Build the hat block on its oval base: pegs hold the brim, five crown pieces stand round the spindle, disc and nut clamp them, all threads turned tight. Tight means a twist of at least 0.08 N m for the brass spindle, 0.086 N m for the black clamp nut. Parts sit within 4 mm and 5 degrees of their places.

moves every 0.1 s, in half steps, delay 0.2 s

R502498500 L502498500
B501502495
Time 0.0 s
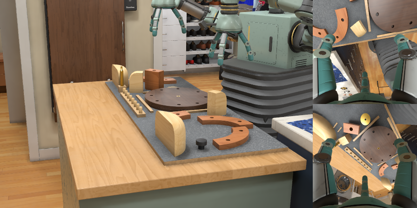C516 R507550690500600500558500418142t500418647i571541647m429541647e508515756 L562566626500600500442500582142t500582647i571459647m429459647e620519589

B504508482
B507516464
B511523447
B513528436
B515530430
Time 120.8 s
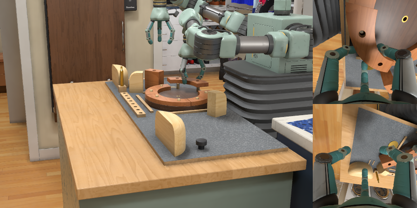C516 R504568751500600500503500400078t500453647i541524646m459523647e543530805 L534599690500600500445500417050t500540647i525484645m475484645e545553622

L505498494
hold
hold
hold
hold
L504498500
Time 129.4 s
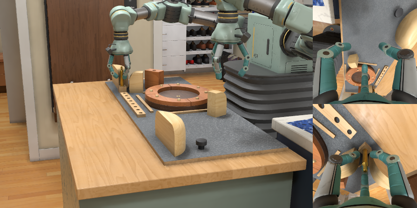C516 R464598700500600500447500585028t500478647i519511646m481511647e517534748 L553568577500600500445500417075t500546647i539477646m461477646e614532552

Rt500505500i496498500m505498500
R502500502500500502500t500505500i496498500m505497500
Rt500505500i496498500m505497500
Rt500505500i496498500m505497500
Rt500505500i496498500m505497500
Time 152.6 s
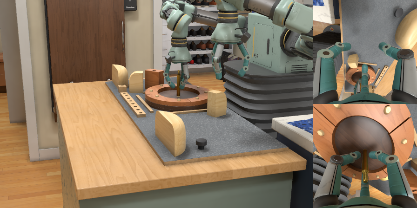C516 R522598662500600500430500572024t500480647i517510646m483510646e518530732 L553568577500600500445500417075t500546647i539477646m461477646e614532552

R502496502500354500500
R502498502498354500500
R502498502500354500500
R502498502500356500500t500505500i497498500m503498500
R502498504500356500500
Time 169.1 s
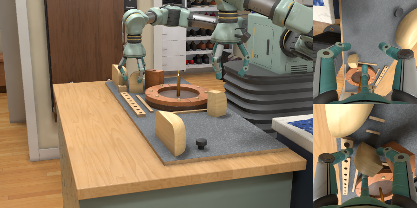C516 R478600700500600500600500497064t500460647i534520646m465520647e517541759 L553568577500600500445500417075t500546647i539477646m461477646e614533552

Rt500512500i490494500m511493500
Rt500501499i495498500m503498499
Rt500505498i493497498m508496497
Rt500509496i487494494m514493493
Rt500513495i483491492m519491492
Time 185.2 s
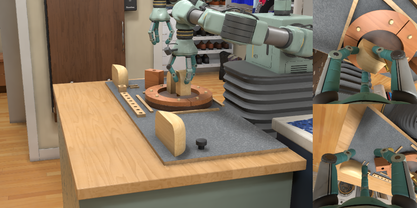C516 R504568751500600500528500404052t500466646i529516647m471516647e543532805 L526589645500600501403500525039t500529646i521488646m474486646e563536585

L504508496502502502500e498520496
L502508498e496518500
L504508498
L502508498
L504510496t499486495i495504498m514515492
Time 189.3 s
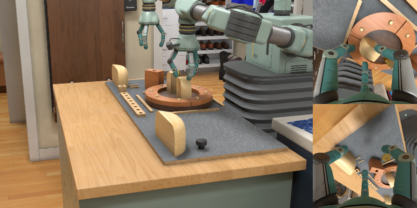C516 R488573746501600500579499439090t500447646i546527647m454527647e535530795 L528582640499600502404498526054t500535647i530483646m470483647e569532579

R418528474500396502500 L561462353
R418532476500396502500 L564464350
R420534476500400502500 L564466348
R428536479500410502500 L564468348
R440536482500424502500 L561468351
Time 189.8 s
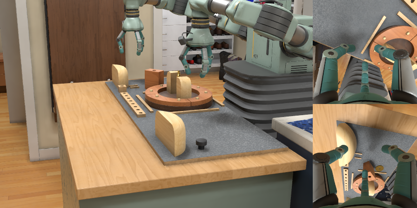C516 R471579741501600500600499508090t500447646i546527647m454527647e526530780 L539575612499600501403499526054t500535647i530483646m470483647e592529562

R457534488500444502500 L556472365498500498500
R473530491500462502500 L548476384
R486520497 L539482411
L529486437
L518490464
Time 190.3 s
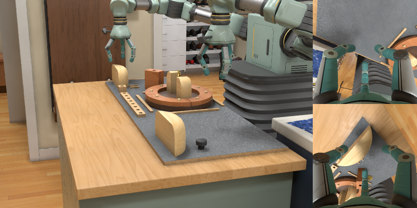C516 R460586737501600500587499550090t500447646i546527647m454527647e522532771 L550570586500600501403499526054t500535647i530483646m470483647e611528554

hold
hold
hold
hold
hold
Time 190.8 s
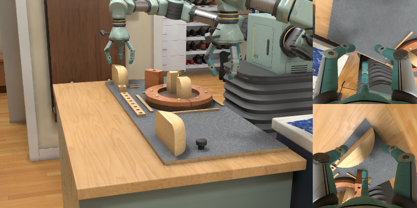C516 R459588737500600500585500553090t500447646i546527647m454527647e522533771 L553568577500600501403500526054t500535647i530483646m470483647e617528553

hold
R504496502 L502498504
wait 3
R504500502
R504506502
R504518502
R502532502
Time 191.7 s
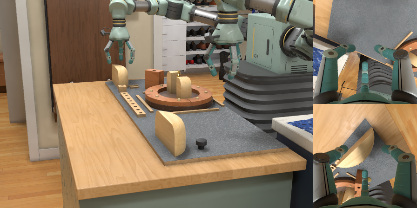C516 R459588737500600500585500552090t500447646i546527647m454527647e522533771 L553568577500600501403500526054t500535647i530483646m470483647e617528553

R502546502
R502554502500500502500
R504556502
R502546502
R502532500
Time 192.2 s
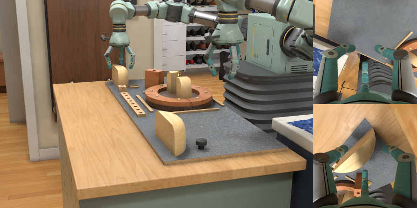C516 R459595737500600500585500552090t500447646i546527647m454527647e521537772 L553568577500600501403500526054t500535647i530483646m470483647e617528553

R502516500
L502496500
hold
Rt500504500i497498500m503498500
Rt500512500i490494500m510494500
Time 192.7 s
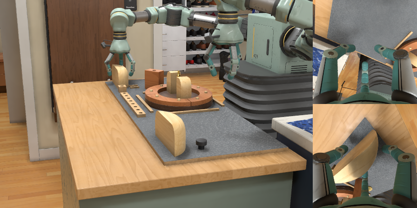C516 R459602737500600500585500552090t500447646i546527647m454527647e521541774 L553568577500600501403500526054t500535647i530483646m470483647e617528553

Rt500512500
Rt500512500i490494500m510494500
Rt500512500i490494500m510494500
Rt500512500i489494500
Rt500501500i495497500m501498500
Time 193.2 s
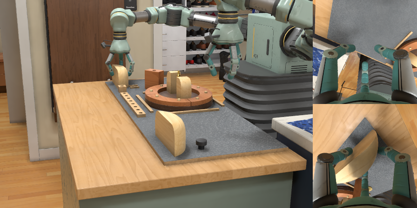C516 R459602737499600500585500552064t500461647i535520647m465521647e521541774 L553568577500600501403500526054t500535647i530483646m470483647e617528553

Rt500507497i493495497m508493497
Rt500513495i486490494m515489494
Rt500519494i482487492m520486492
Rm517486493
Ri485487494m513486495
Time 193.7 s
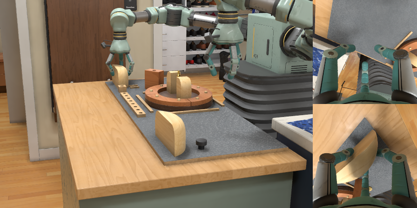C516 R459602738500600500585500553056t500462647i529519646m471521646e521541774 L553568577500600501403500526054t500535647i530483646m470483647e617528553

Rt500518495i489487495m511485495
Ri490486495m511484495
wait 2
R500486500i491485495m510483495
R498472498
R503446492m509483495
R516424485
R539404468i492486496m508484495
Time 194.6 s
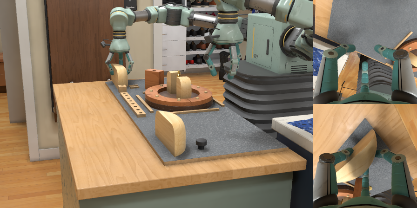C516 R459600737500600500585500553054t500460647i527517645m472519646e521541773 L553568577500600501403500526054t500535647i530483646m470483647e617528553

R563396452
R581398438i494486496
R592406429498498500500
R598418422i495486497m507485496
R603426418
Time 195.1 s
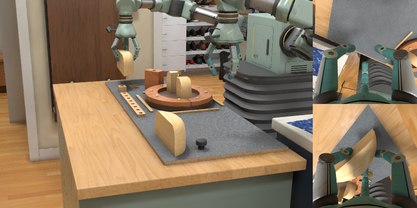C516 R470580728499600500585501553054t500459647i526516645m472518646e524528774 L553568577500600501403500526054t500535647i530483646m470483647e617528553

R607436414
R609442413
R611450413500498498500
R612456411
R614466409
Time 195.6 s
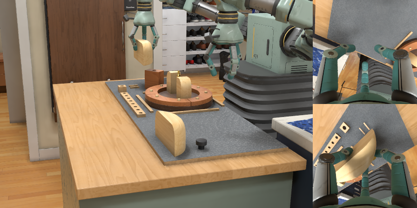C516 R489568712499600500585501553054t500459647i527516645m472518646e526521772 L553568577500600501403500526054t500535647i530483646m470483647e617528553

R614474407
R614488409
R614500409
R611520413
R605538416498498500500e472534419
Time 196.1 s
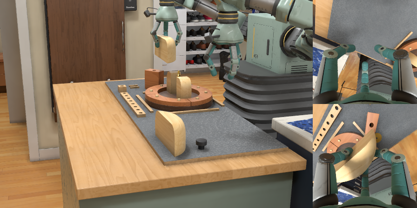C516 R515563691499600501584500554054t500459647i527516645m472518646e525516759 L553568577500600501403500526054t500535647i530483646m470483647e617528553

R592560429e469550425
R576576441
R556590459
R537594474
R522584486t500521494i496486497m506484496
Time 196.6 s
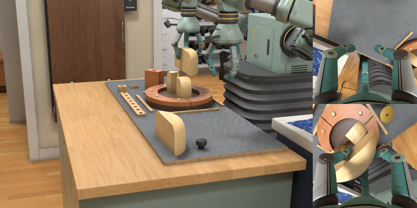C516 R532574677499600501584500555054t500459647i527516645m472518646e521522747 L553568577500600501403500526054t500535647i530483646m470483647e616528553

R511566495
R506540501
hold
hold
R502496502498500500500
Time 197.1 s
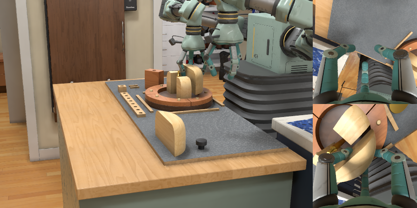C516 R536589674500600501584500555055t500459647i527516646m472517646e517534741 L553568577500600501403500526054t500535647i530483646m470483647e616528553

hold
hold
hold
hold
R500496504
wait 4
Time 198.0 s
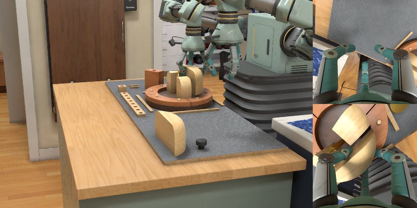C516 R535590674500600500584500555055t500459647i527516646m472517646e517534742 L553568577500600501403500526054t500535647i530483646m470483647e616528553

R500496502
R496498502
R492500501498502502500
R490500499496502502500
R490500499
R490500499
R492502501498502500500
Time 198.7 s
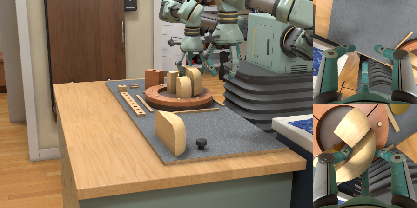C516 R534590674499600500584501554055t500459647i527515646m472517646e517535742 L553568577500600501403500526054t500535647i530483646m470483647e616528553

R494506501
R498508502
R500510502
R502510502
R504510502
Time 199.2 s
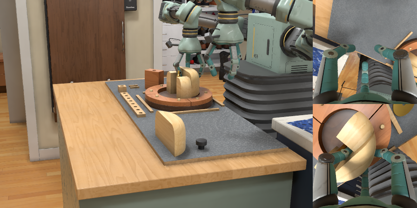C516 R532592674499600499585501553055t500459647i527515646m472517646e516536743 L553568577500600501403500526054t500535647i530483646m470483647e616528553

R504508502
R506508505
R504508504
R504510504
R502508502
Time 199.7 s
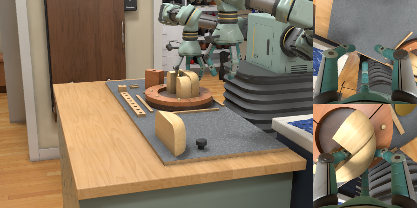C516 R532594674499600499585501553055t500459647i527515646m472517646e516538743 L553568577500600501403500526054t500535647i530483646m470483647e616528553

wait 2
R502500502t500517496i496491498m506493498
Rt500506499i499497499m501496499
Rt500499500i501500500m499500500
Rt500498500i502500500m498500500
Rt500497500i503501500m497501500
Rt500496500i504502500m496501500
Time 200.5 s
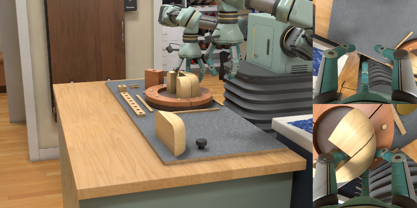C516 R533596674499600498585502553058t500457647i528517646m471519646e516539743 L553568577500600501403500526054t500535647i530483646m470483647e616528553

Rt500492499i513507500m488505500
Rt500496500i511506501m490504501
Rt500501500i507504501
Rt500503500m498501500
R502492502 L500498502500496500500t500505500i504497500m496498500
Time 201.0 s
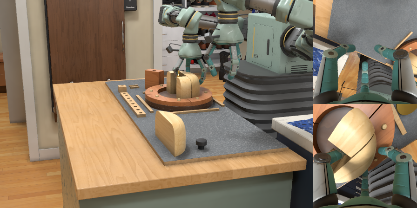C516 R533596674499600498585501553079t500451647i540523647m460523647e516539743 L553568577500600501403500526054t500535647i530483646m470483647e616528553

R502466502 L492500499500482500500t500513500i511493500m489493500
R502436502 L482504494500460500500t500517500i515491500m485491500
R502412502 L467508487498432500500
R502406504 L456510479498406500500
R496422520 L444514474498388500500
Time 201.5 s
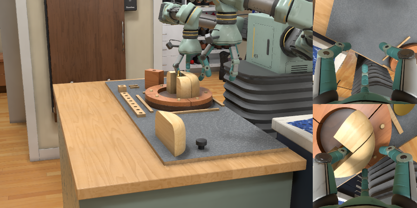C516 R533589674499600498585502553078t500453647i540523647m460523647e517534743 L551569576500600501400500508085t500551647i543475646m456475647e615529553

R488444541 L440516474500380500500
R474462576 L438518474500376500500
R463468607 L440518474500376500500
R454470632502500500500 L440518474498374500500
R451472646 L441518472498374500500
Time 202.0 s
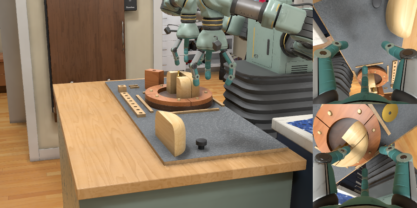C516 R530578681499600498585502553078t500453647i540523647m460523647e519527749 L540573571501600501421501439090t500553647i546474646m454474647e607531555

R448474652 L441520472498374500500
R448476654 L441520472498376502500
R448478652 L441522472498376500500
R448480652502500500500 L440524474498376500500
R448482652 L440526474498376500500
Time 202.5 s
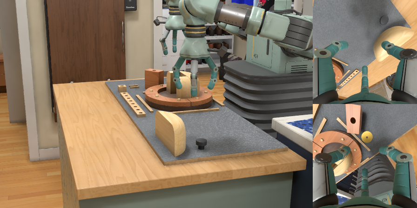C516 R518572713499600499585501553078t500453647i540523647m460523647e529525783 L526578564500600501506501400090t500553647i546474646m454474647e594536559

R449482648 L442528474498380500500
R454484634502500500500 L448528475498390500500
R460486617 L456530477498404500500
R471488592 L468530483498428502500
R479490566 L477528488500450502500
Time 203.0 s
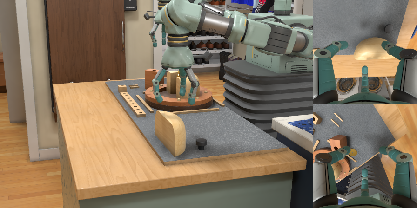C516 R508569740499600499585501553078t500453647i540523647m460523647e540526799 L515583559501600501573500432090t500553647i546474646m454474647e584540564

R490492539 L489518493500472502500
hold
R500498504502500500500
R502498500
hold
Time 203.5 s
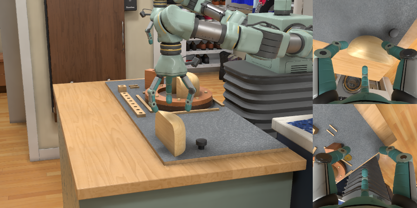C516 R504568751499600499585501553078t500453647i540523647m460523647e546527806 L511588557500600501590500456090t500553647i546474646m454474647e579544567

hold
hold
hold
R504498496 L504498500
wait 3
R502496500
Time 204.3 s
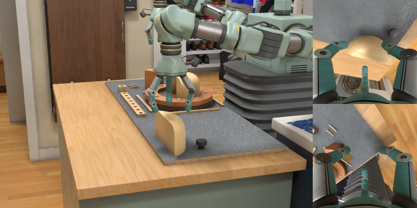C516 R504568750500600500585500553078t500453647i540523647m460523647e545527805 L511588556500600500590500456090t500553647i546474646m454474647e579544567

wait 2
L504506500
L504516498498498502500
L504532498
L504546498
L504554500e496548498
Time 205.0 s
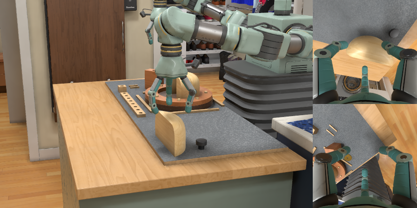C516 R504568750500600500585500553078t500453647i540523647m460523647e545527805 L511589556500600500590500456090t500553647i546474646m454474647e579544567

L504556502e498546498
L504546502
L502532500
L502518500
hold
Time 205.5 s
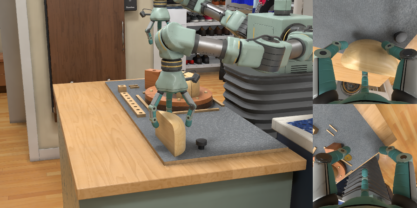C516 R504568750500600500585500553078t500453647i540523647m460523647e545527805 L511600556500600499590500457090t500553647i546474646m454474647e581552565

R502498500
Lt500496500i496502500m504502500
Lt500488500i489506500m510506500
Lt500488500m510506500
Lt500488500i490506500m510506500
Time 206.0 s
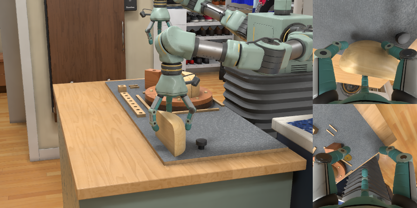C516 R504568750500600500585500553078t500453647i540523647m460523647e545527805 L511602556500600499590500457081t500548647i542476646m458476647e581554565

Lt500488500i490506500m511506500
Lt500501500i490506500m511506500
Lt500497499i497501500m504503499
Lt500490497i490504497m512507496
Lt500483495i483507494m519511493
